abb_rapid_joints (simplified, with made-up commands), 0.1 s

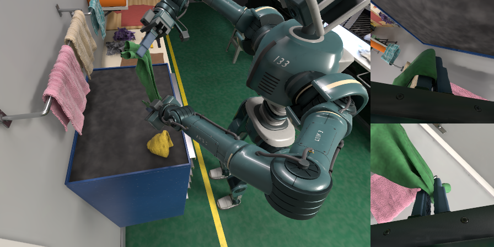R joints 114 42 -92 108 -97 38 -112, 533 -19 1335, 61 67 -43, -42 73 54, 7. L joints 106 40 -116 107 84 -14 34, 526 16 1132, 42 -73 -54, 73 63 -28, 4. Torso joints 503. Base. Camera 506 489 1639, -14 -60 -79, -98 18 4
T_ROB_R: MoveAbsJ [113.8,42.2,-91.9,107.6,-96.9,38.2,-112.2], v10, fine, tool0;
T_ROB_R: g_MoveTo 6.8;
T_ROB_L: MoveAbsJ [105.7,39.9,-116.2,107.4,84.2,-14.2,33.9], v10, fine, tool0;
T_ROB_L: g_MoveTo 4.2;
Set_torso [503.1];
Set_base [0.0,0.0,0.0];

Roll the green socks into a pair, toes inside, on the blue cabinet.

T_ROB_R: MoveAbsJ [113.6,42.2,-92.1,108.5,-98.2,38.1,-110.7], v40, fine, tool0;
T_ROB_R: g_MoveTo 6.5;
T_ROB_L: MoveAbsJ [106.5,39.6,-117.1,107.1,87.1,-13.4,21.8], v40, fine, tool0;
T_ROB_L: g_MoveTo 4.0;
Set_base [-0.1,-0.2,0.0];
